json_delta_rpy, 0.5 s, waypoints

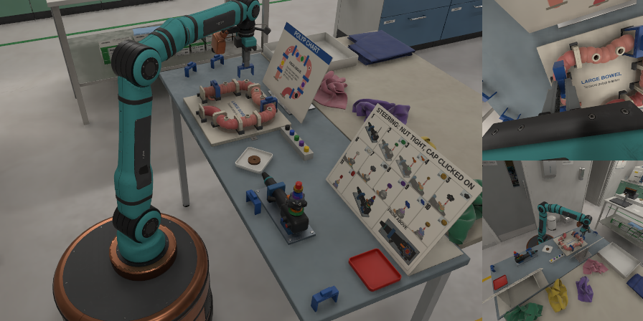R 714 118 1003, 0 0 -100, -36 -93 0, 11. Base. Camera -420 -1108 1848, 52 58 -63, 74 -67 0

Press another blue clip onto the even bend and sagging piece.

{"arm": {"position": {"x": 3.1, "y": -49.2, "z": -17.4}, "rotation": {"roll": -0.6, "pitch": 0.0, "yaw": 1.4}, "grip": 0.00}}
